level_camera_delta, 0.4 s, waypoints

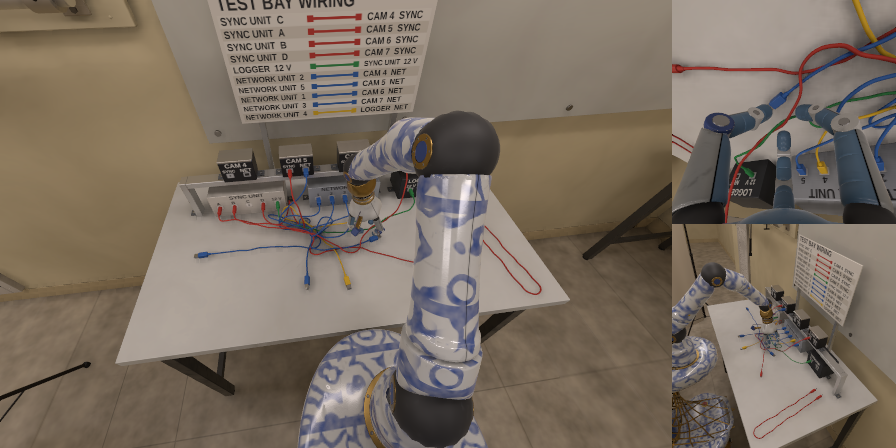R 101 656 537, 19 98 10, -65 5 76, 32, tips 0 -24 147, 21 12 147, -21 12 147. Base. Head -8 50. Camera 1524, 0 77 64, 100 0 0

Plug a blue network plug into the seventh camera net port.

R501504500500500500501t500500500i500500500m500500500 B500500500
